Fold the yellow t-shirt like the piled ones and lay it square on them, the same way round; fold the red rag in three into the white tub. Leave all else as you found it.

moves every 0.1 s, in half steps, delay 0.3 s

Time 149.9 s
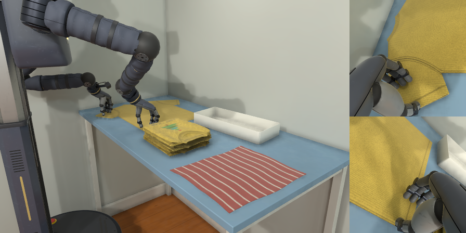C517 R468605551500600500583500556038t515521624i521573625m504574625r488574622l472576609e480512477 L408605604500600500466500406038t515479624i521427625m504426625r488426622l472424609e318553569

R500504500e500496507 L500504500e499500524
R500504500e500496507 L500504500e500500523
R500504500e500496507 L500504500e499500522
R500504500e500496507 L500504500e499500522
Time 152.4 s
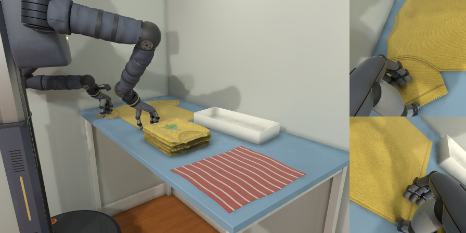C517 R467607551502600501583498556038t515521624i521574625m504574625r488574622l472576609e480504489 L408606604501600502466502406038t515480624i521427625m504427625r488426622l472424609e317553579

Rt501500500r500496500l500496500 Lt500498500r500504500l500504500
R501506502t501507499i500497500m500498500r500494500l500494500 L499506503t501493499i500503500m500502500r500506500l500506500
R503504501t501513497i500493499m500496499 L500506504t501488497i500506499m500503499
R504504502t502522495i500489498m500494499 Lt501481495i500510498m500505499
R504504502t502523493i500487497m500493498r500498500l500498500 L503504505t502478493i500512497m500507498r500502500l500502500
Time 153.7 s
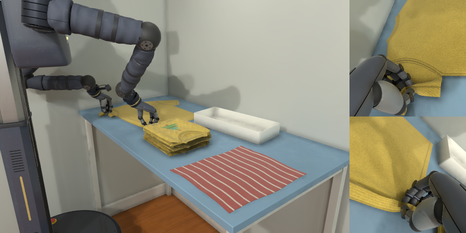C517 R469607552502600501583497556003t516543620i521560623m504562624r488562622l472564609e480504489 L408607605501600503466503406003t516456620i521441623m504437623r488437622l472435609e318553579

R504506502r500498500l501498500 L502506503t501494498r500502500l501502500
R504504502t501507497i500495499m500498500 L502506503t501490496i499506498m500503499l501502500
R504506502t501510497i500494499m500498500r500498500 L501506506r500502500
R504506502t502515494i500491497m500496499l500499500 L501504506t502484494i499510497m500504499
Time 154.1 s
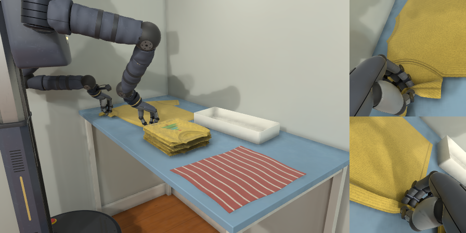C517 R469607553502600501583497556001t516542621i521558623m504559623r488559622l472561609e480504489 L408607606501600503466503406001t516457621i521442624m504440624r488441622l472438609e318553580

R504506502t502517493i499490497m500496499l500498500 L501506506t502482492i500511496m500504499l500501500
R504506502t502520491i499488496m500494498r500498500 Lt503481492i500513496m500504499r500501500l500501500
R505506504t502520490l500498500 L501506506t503481491i499514495m500505499r500502500l500502500
R507506503t503521490i499487495m500494498r500498500l500498500 Li499514495l500502500
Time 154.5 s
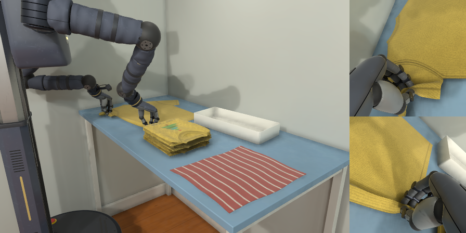C517 R470607553502600502583497556000t516543621i521557624m504558624r488557622l473559609e480504489 L408607606501600503466503406000t516456621i520442624m504442623r488443622l473440609e318554580

R507506503m501493498r500498500 L503506505t502480490i499515494m501505498r500502500l500502500
Rt503522490i500486495 Lm501505498l500502500
Rt503522489l500499500
Rt503523489m500493497r500499500l500499500 Lr500501500
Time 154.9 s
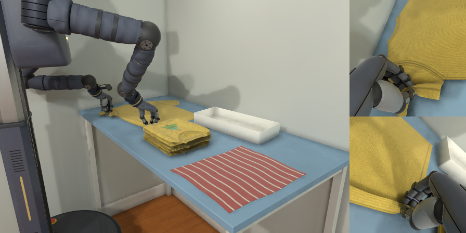C517 R470607553502600502582497556000t516543622i520557624m504557624r488555622l473557609e480504489 L409607607501600503466503406000t516456621i521442625m504443624r488444622l473442609e318554580

Ri499485494r500498500l500498500 L502504503t502479490
Ri498485494
R501506502 L501506502500500500500i499516494
Rm501493497 Lm500506498
R502506499 Lr500501500l500501500
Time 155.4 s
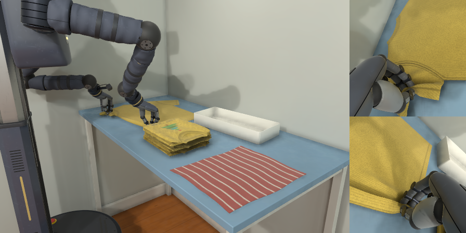C517 R471607553502600502583497556000t517543622i522557625m504556624r488553622l472555609e480504489 L409607607501600503466503406000t516456621i521441625m504443624r488446622l473444609e318554581

L501506502
Lt502478489
hold
hold
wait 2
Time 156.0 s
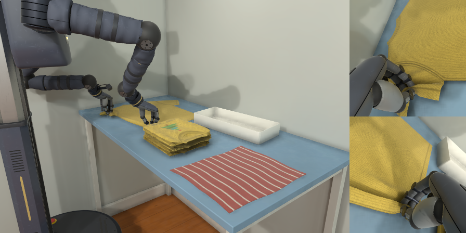C517 R470607554502600502582497556000t516544622i521557625m504555624r488552622l472554609e480504489 L409607608502600503466504406000t516455622i521441625m504444624r488447622l473445609e318554581

R502502499 L501492502498506501500
R503498501498502501500e501506490 L502478503497512502500
R503494501i499484494e501510483 L506470506497514502500i499517493m500506497
R503492501498500504500e502504485 L509468506497516502500
R504492502498500504500t502523489e503498489 L511466507497516502500r500501500
R505490504498500504500m500493497e503498489 L512468509495516503500l500501500
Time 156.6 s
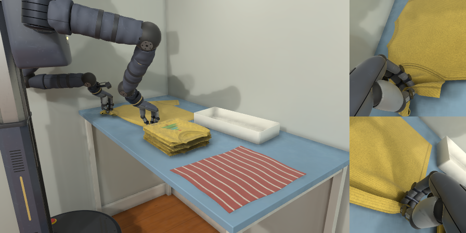C517 R471606554502600501583498556000t516544622i521557625m504556624r488552622l472554609e480504488 L409604608501600502461502408000t516455621i521441625m504444624r488447622l473445609e317553583

R507492503496500505500r500499500l500499500e502502487 L515470512495516503500
R508492505496500505500t503523488i500483493m500492497e503498489 L517470516495516503500
R505492516494500506500e502494496 L518476529493516504500
R505494523494500506500 L522480538493516504500
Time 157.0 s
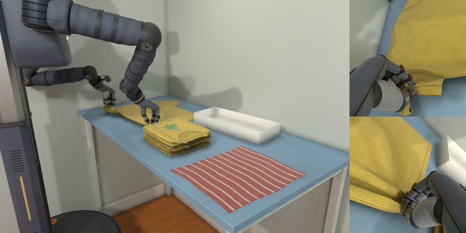C517 R471604554499600499583501556000t516544622i520558625m504555625r488552622l472554609e481505486 L411597608499600498450498413000t516455621i522441625m504445624r488448622l472445609e318553589

R494508520498500497500t503524488i499482493r500499500l500499500 L494516520497498499500 B500500501
Rm501492496
hold
hold
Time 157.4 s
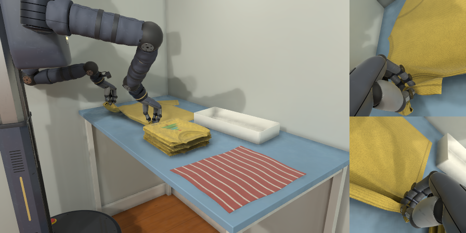C517 R473603553495600498583505556000t516545622i521557625m504555625r488551622l472553609e481504485 L414593608498600497447496416000t516454621i522441625m504445624r488448622l472446609e320553594

hold
L494504513497500499500e502504487
Le501506476
Le501506471
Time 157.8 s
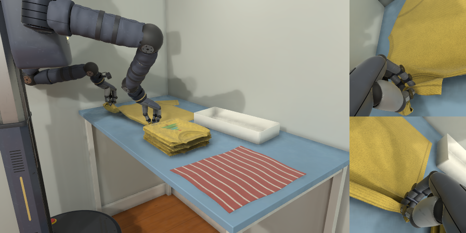C517 R473604553497600498583503556000t516545622i519557626m504555625r488550622l472552609e481505485 L413594608497600497447496415000t516454621i522441625m504445624r488448622l472446609e319553593

L496500500
hold
hold
hold
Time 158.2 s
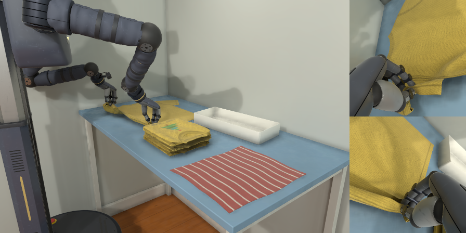C517 R472604555498600497583504556000t516545622i519557626m504555625r488550622l472552609e481505484 L413595610498600495447495415000t516454621i522441625m504445624r488448622l472446609e320554589

hold
hold
hold
hold
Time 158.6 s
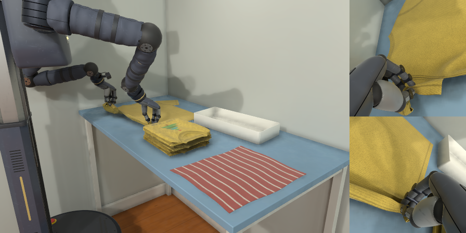C517 R472604555497600497583504556000t516545622i519557626m504555625r488550622l472552609e481505484 L413595610498600496447495415000t516454621i522441625m504445624r488448622l472446609e319554589

hold
hold
hold
hold
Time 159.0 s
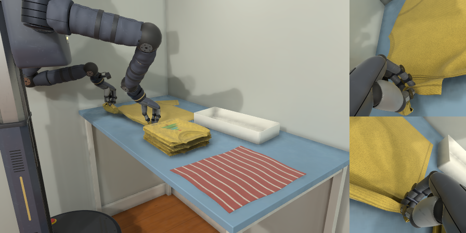C517 R472604555498600497583503556000t516545622i519557626m504555625r488550622l472552609e481505484 L412595610498600496447495415000t516454621i522441625m504445624r488448622l472446609e319554589

hold
hold
R500498500 L502494503502494499500
R499494503501500502500 L505488508502488499500
